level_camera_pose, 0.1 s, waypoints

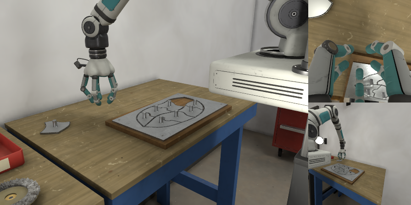R -193 288 890, 1 100 0, 99 -1 15, 49, tips 0 -32 147, 31 -10 146, 19 26 147, -19 26 147, -31 -10 147. Base. Camera 380, 0 32 95, 100 1 0
R452572472501600500599499515049t500500500i500500500m500500500r500500500l500500500 B500500500

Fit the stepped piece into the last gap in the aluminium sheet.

R424572464500600500598500522050m500501500
